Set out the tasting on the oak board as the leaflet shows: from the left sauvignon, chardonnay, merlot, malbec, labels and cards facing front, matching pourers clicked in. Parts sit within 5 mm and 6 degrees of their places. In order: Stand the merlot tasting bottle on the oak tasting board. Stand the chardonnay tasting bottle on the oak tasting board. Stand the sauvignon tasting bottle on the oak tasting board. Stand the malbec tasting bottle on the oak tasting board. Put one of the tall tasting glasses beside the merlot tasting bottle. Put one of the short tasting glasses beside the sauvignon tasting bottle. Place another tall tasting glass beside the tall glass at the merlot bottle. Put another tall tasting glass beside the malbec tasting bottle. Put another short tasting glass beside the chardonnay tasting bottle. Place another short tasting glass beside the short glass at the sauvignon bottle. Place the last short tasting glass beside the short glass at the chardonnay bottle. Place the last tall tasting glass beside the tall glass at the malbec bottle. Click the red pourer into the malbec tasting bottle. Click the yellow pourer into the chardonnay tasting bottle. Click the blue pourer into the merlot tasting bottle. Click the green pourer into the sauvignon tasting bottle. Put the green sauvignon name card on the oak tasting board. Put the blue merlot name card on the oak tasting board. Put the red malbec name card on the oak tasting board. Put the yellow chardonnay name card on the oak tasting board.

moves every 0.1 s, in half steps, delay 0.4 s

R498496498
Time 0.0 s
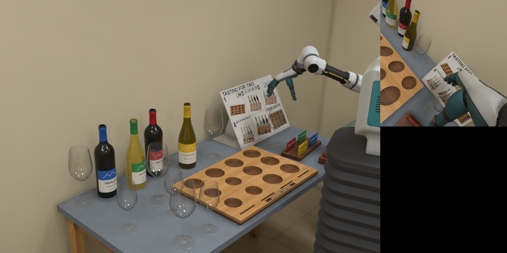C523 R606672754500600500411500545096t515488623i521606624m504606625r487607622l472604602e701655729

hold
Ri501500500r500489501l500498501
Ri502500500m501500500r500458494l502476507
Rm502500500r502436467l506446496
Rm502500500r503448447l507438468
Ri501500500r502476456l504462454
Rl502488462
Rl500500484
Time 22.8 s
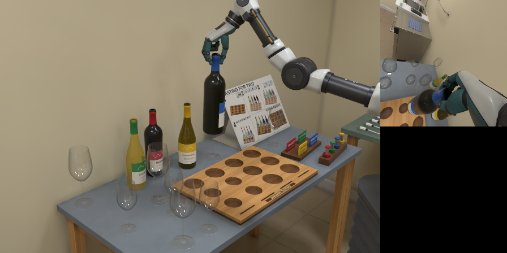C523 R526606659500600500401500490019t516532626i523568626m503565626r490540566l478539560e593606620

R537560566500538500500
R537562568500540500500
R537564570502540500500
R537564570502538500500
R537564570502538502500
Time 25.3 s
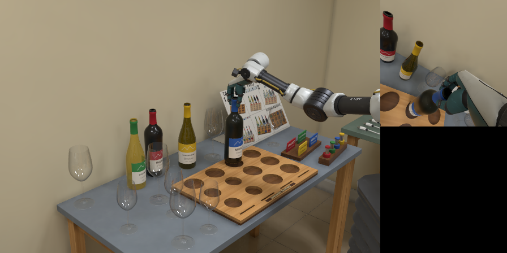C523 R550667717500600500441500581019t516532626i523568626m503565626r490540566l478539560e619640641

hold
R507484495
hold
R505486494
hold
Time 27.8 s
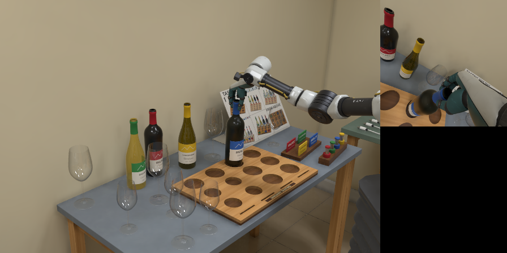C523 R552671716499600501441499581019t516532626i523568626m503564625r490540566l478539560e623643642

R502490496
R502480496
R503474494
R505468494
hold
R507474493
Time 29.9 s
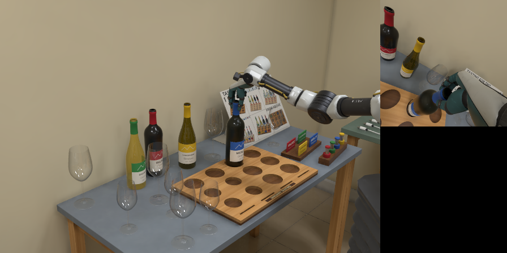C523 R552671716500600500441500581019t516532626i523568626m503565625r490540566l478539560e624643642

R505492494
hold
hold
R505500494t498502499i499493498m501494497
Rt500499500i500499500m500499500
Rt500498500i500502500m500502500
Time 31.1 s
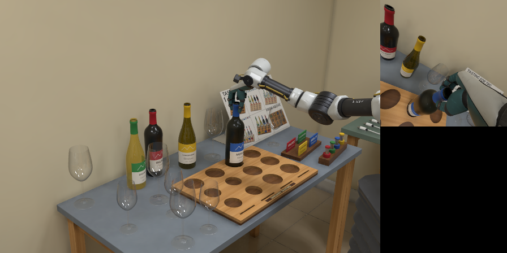C523 R552673716500600500441500581026t516529625i523572626m502569626r490540566l478539560e624644642

R467450448500504500500
R449462426500506500500i500497500
R439470415500506498500
R433480408500506498500
R433484408500506500500
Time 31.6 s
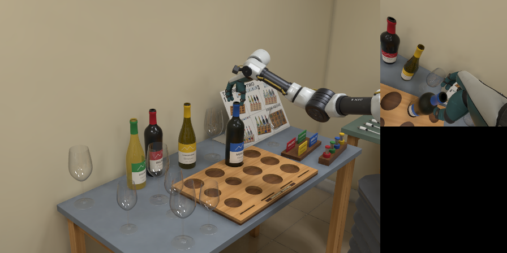C523 R549662712500600500442500581053t515513624i524581625m506581625r490540566l478539560e621641642

R433488407500506500500
R433490408500506500500
R431492406500506500500
R431494406500506500500
R433496407500506500500
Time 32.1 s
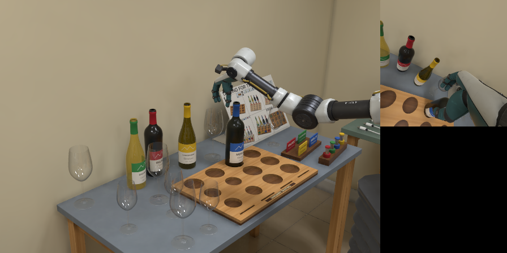C523 R533657691500600500446500584051t515514625i524579625m506580625r490540566l478539560e607643630

R435496411500506500500
R442496419500506502500
R451496430500506502500
R467496452
R481496470
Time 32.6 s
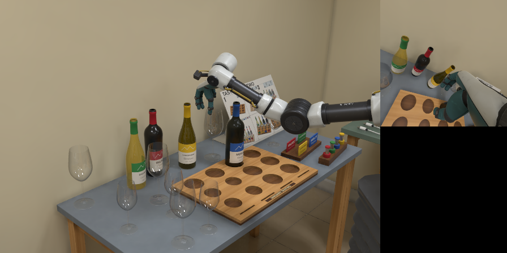C523 R515656668501600500451500587051t515514625i524579625m506580625r490540566l478539560e592640612

R494496485
hold
hold
hold
hold
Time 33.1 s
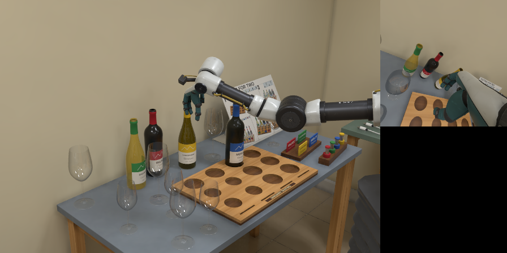C523 R504656656500600500454500589051t515514625i524579625m506580625r490540566l478539560e585633601

hold
R502498498
R502498500
hold
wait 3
B504501497
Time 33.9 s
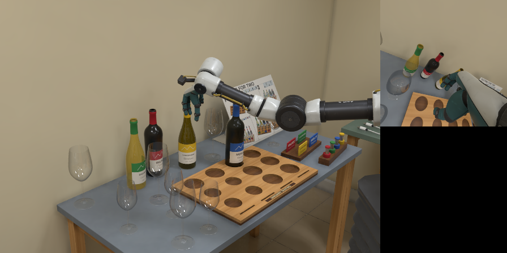C523 R504656656500600500454500589051t515514625i524579625m506580625r490540566l478539560e585633600

B509502492
B514503488
B519505484
B523506481
B528506477
B532507473
B536508470
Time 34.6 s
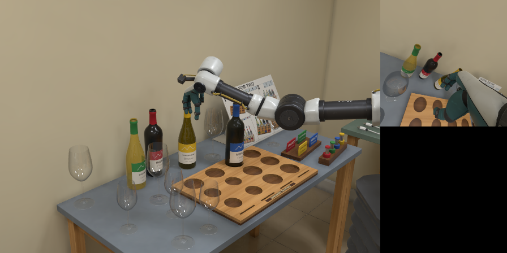C523 R504656658500600500456500590051t515514625i524579625m506580625r490540566l478539560e583632601

R500498498 B538508468
B541509466
B544510464
B545510462
B546509461
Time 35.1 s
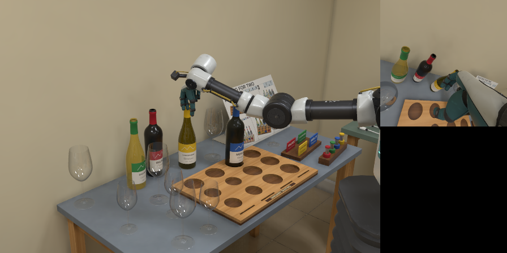C523 R500656669500600500464500593051t515514625i524579625m506580625r490540566l478539560e574632605

B547509461
B547510462
B546510462
B545510462
B542509465
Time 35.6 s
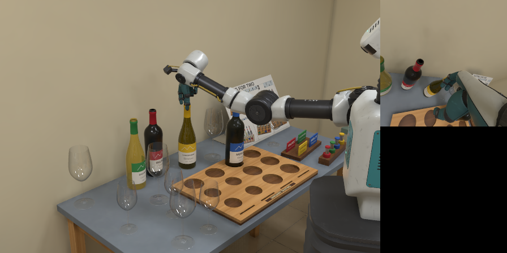C523 R497656686500600500478500597051t515514625i524579625m506580625r490540566l478539560e561632612

B540508467
B538508468
B534508471
B531507475
B526506478
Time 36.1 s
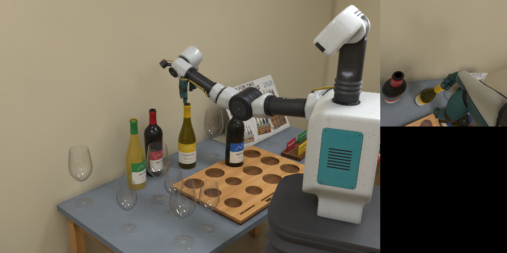C523 R496657704500600500492500600051t515514625i524579625m506580625r490540566l478539560e550633622

B522505481
B517504486
B513503490
B507501494
hold
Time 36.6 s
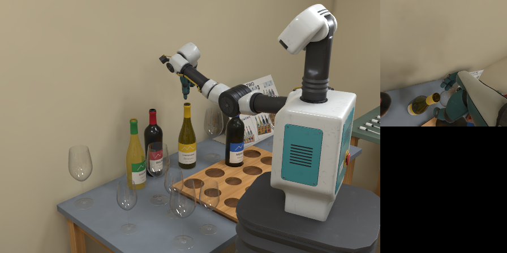C523 R497657717500600500502500600051t515514625i524579625m506580625r490540566l478539560e542633630

hold
hold
hold
hold
hold
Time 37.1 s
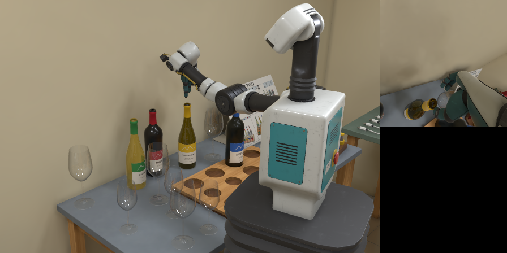C523 R498657722500600500506500600051t515514625i524579625m506580625r490540566l478539560e540633633

hold
hold
hold
R503502494
R501512492
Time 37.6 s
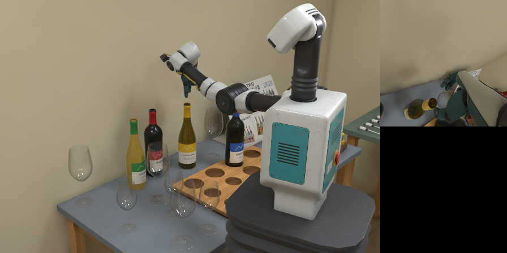C523 R498657722500600500506500600051t515514625i524579625m506580625r490540566l478539560e539633633

R501528488
R501542486
R503550486
R503548490
R503536494
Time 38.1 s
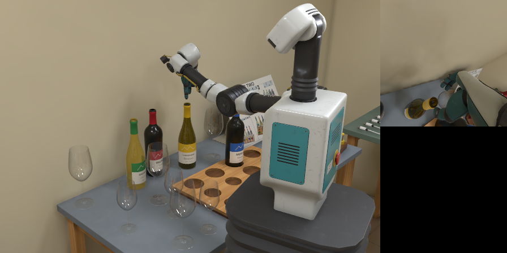C523 R498659721500600500506500600051t515514625i524579625m506580625r490540566l478539560e540634632

R500522496
R500508496
hold
hold
R502496496
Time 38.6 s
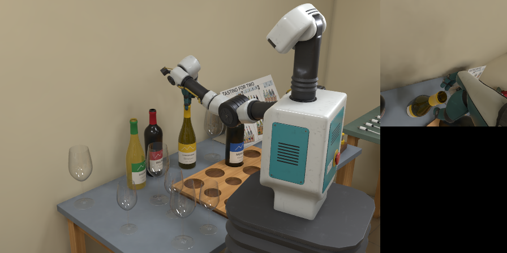C523 R499670720500600500506500600051t515514625i524579625m506580625r490540566l478539560e542643631

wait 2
R502502496
R502510496
R502516496
R502518496
R502516496
R500510496
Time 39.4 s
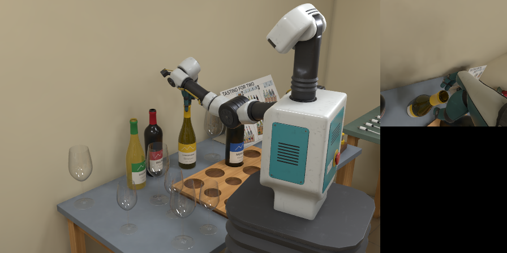C523 R499672720500600500506500600051t515514625i524579625m506580625r490540566l478539560e542644631

R500504496
hold
hold
hold
hold
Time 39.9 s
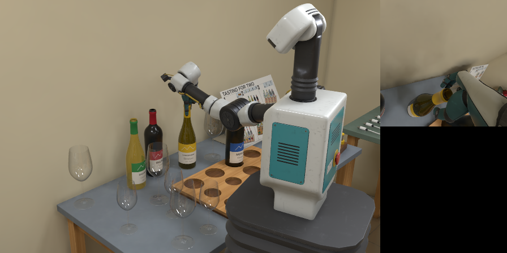C523 R499677720500600500506500600051t515514625i524579625m506580625r490540566l478539560e543646630

hold
hold
R500494496
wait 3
Rt502517500i497491501m497490501
Rt502521500i499489500m497488499
Ri499488500m498488499
Rt500510499i500487498m500487497
Rt501512498i499487498m500488497
R502496498t501519495i499486496m500487496
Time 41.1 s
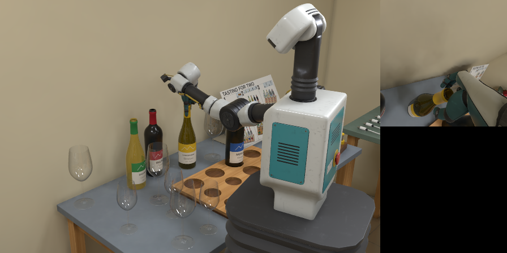C523 R499677719500600500506500600046t516517625i523578625m506578625r490540566l478539560e543646630

Rt501523494i498484495m501487495
Rt501525493m501487495
Rt500527492
Rt499529491
Rt499531490
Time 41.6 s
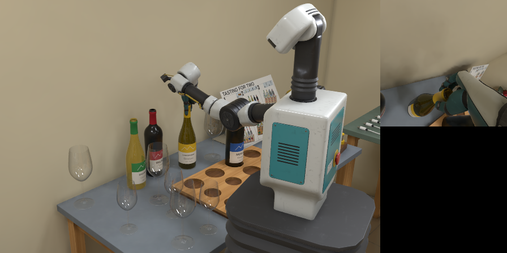C523 R499677720500600500506500600021t517528626i523565626m503563624r490540566l478539560e543646630

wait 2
R502490496
R502484496
R502470498
R502458496
R505450494502498502500
R509452487502496500500
R516456482502492500500
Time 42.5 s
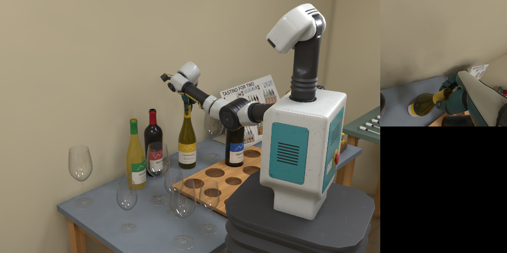C523 R499676719500600499506501600020t516529626i522565626m502563625r490540566l478539560e543646630

R523466476502488500500
R533474469500482500500
R544482462500478500500
R553482455500474500500
R560484448500468500500
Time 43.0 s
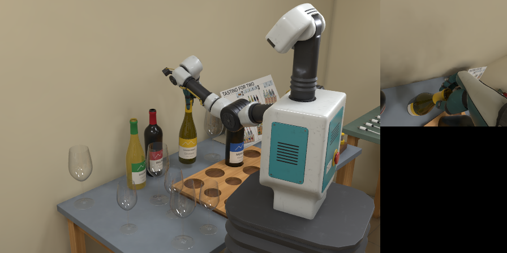C523 R501669718500600500502500600020t515529626i522565626m502563625r490540566l478539560e544647631

R562484444500466500500
R560484442500466500500
R558486446500468500500
R551488451498470500500
R545488458498474500500
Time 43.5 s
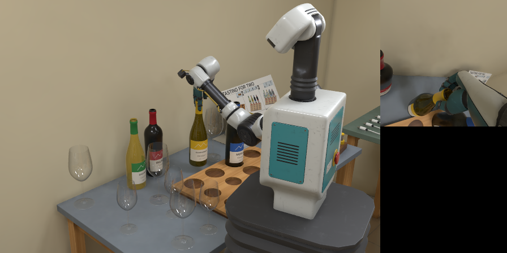C523 R513668708500600500480500598020t515529626i522565626m502563625r490540566l478539560e560661632

R536486468500480502500
R525486474500486502500
R516488482500490500500
R509488487500494500500
R505488490
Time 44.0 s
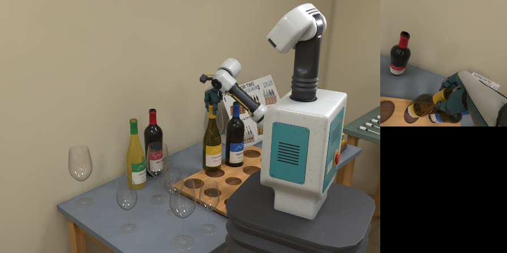C523 R526668696501600500456500590020t515529626i522565626m502563625r490540566l478539560e588666636

hold
R502488496
hold
hold
hold
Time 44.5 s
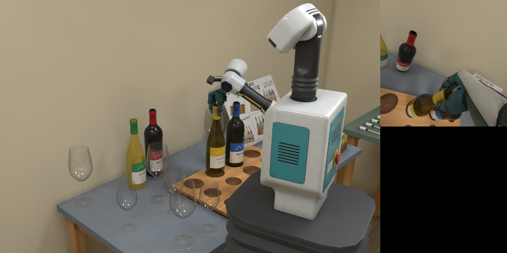C523 R529667693500600500450500587020t515529626i522565626m502564625r490540566l478539560e601662639

R500492496
R500496498
R500502498
R500506496
R500510496
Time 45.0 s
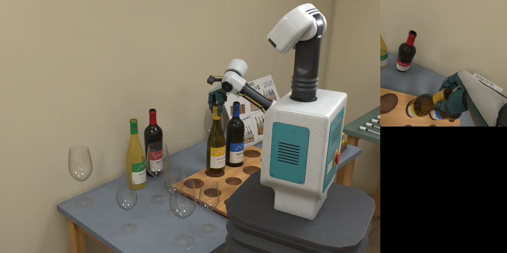C523 R529668693500600500450500587020t515529626i522565626m502564625r490540566l478539560e602661639

R500510496
R500504496
R500500496
hold
hold
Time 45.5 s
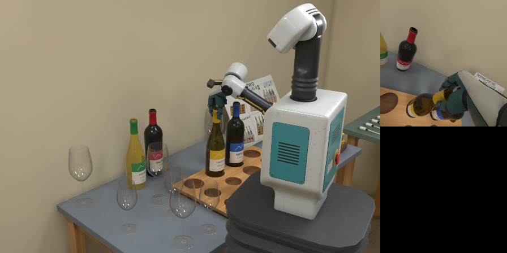C523 R529672693500600500450500587020t515529626i522565626m502564625r490540566l478539560e603663638

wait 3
R500498496t498504499i499492498m501493497
Rt500501500i500499500m500499500
Rt500498500i500502500m500502500
R500496496t500498499i500505500m499505500
R498488496t500489498i500511499m500511499
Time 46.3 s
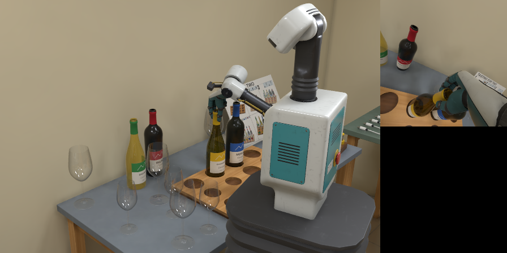C523 R529674693500600500450500587020t515529626i522565626m502563625r490540566l478539560e603663637

R498476498t500483498i501519499m500521499
R498458498t500487499i501512500m503515500
R494444501500498500500t500495499i501503500m504505500
R477442512500496500500m503497500
R455448523500494500500i501497500m502496500
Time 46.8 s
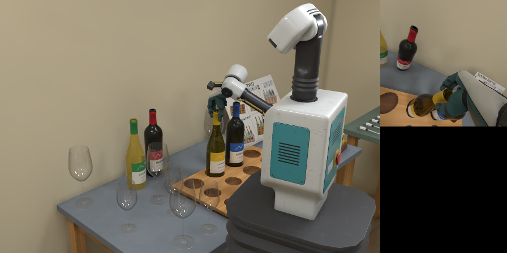C523 R529672693500600500450500587036t515522626i522573625m502572625r490540566l478539560e603663637

R432458535500492500500t500501500
R415468543500492500500
R407476546500490500500
R404482548502490500500
R408486549502490500500
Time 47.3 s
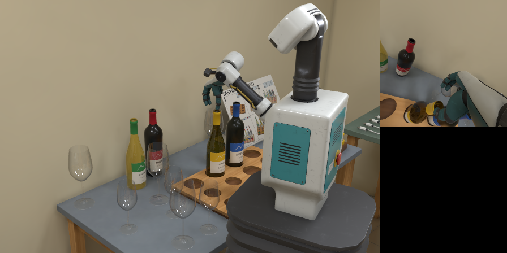C523 R523660697500600500447500585051t515513624i524580625m506580625r490540566l478539560e590662639

R413490547502490500500
R421492542504490500500
R432496535504492500500
R451496525504494500500
R470496515
